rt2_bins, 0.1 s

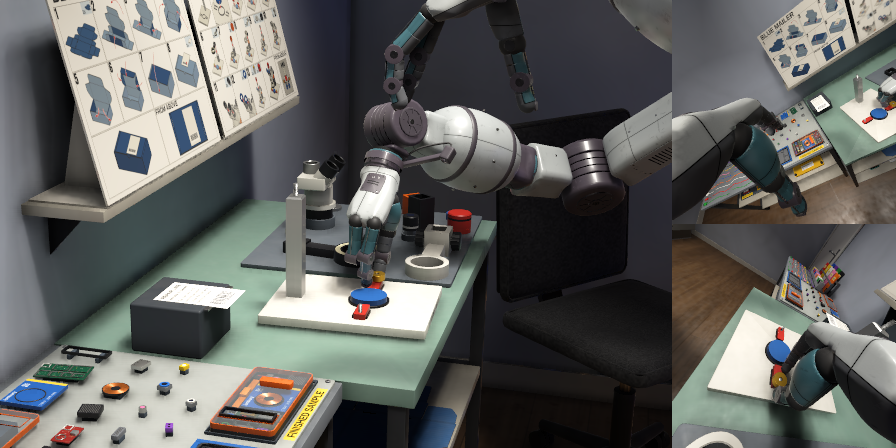R 750 9 45, 1 1 -100, 25 97 1, 15, tips 22 34 154, 23 84 155, 9 54 93. L 568 444 426, 0 0 -100, -100 0 0, 119, tips 22 14 152, 30 -130 154, 6 -130 154. Base. Camera 435 1716 662, 21 -93 -30, -98 -22 1

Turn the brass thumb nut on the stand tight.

0 128 128 128 128 128 128 232 128 128 128 128 127 128 128 128 128 128 128 128 128 128 128 0 128 128 128 128 128 128 128 128 128 128 128 128
